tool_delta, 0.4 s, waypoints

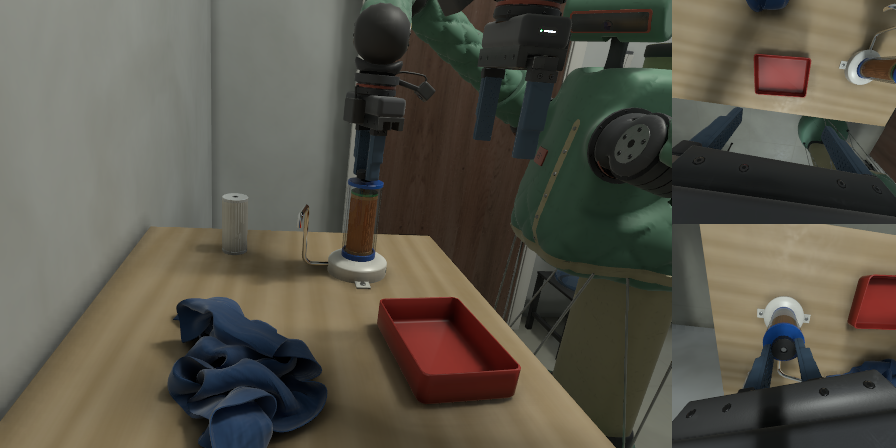R 63 156 744, -1 100 0, 45 0 -89, 30. L 191 59 514, 0 100 0, -4 0 100, 110. Base. Camera 339, 3 32 95, 100 -8 0

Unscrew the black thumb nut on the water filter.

R503499499499501400470 L500500500500500500500 B500500500
